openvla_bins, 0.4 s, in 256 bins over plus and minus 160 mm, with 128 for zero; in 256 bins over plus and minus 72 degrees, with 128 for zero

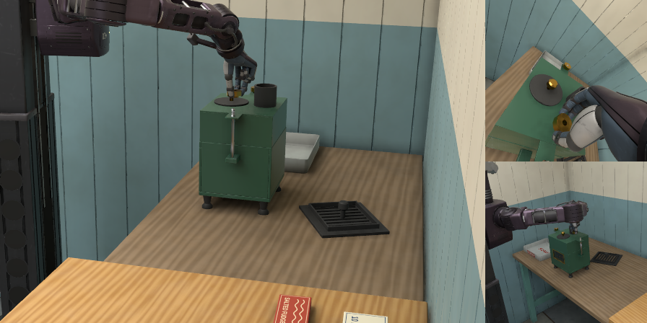R -17 -166 1789, -3 95 30, 48 -25 84, 23, tips 13 21 104, 20 57 105, 5 56 105, -9 36 47, -18 35 43. Base. Camera 683, 3 -95 -30

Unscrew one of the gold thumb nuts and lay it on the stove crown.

130 136 136 128 139 131 26 128 128 128 128 128 128 128 128 128 128 128 128 128 128 128 128 128 128
